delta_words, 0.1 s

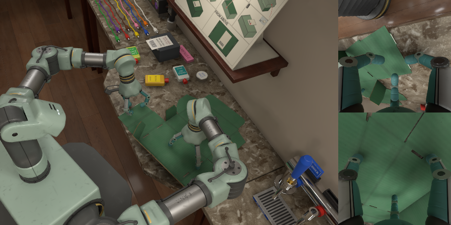R 157 1060 688, 0 100 0, -70 0 -72, 142, tips 0 -82 146, 71 41 146, -71 41 146. L -75 1057 876, 18 97 -19, -66 26 70, 48, tips 0 32 133, 27 -16 132, -28 -16 132. Base. Camera 1075, 5 77 63, 100 -7 0

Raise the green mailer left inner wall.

R down 19 near 2 tipaway 0 close 9t500506502i481488506m513492505 L left 1 down 12 near 1 tipaway 0 open 1t500500501i500500500m500499500 B500500500
